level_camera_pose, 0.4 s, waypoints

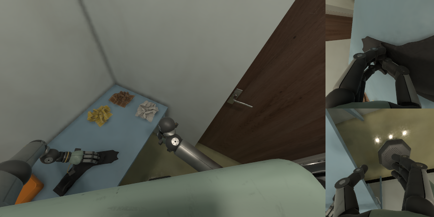R 20 713 250, 0 100 0, 79 0 -62, 57, tips 0 -38 145, 23 36 147, 0 36 147, -23 36 147. L -438 829 185, 72 69 10, -68 73 -9, 0, tips 0 5 145, 23 5 144, 0 -13 149, -23 0 145. Base. Head -9 54. Camera 1657, 0 81 58, 100 0 0
R505678313500600500579500438057t500500500i500500500m500500500r500500500 L391707296572569510432573491000t500500500i500500500m500500500r500500500 B500500500 E500500

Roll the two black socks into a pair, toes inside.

R505678312500600500579500438057i500501500 L397707297572568510432573491000t500489494m500513495r500501499
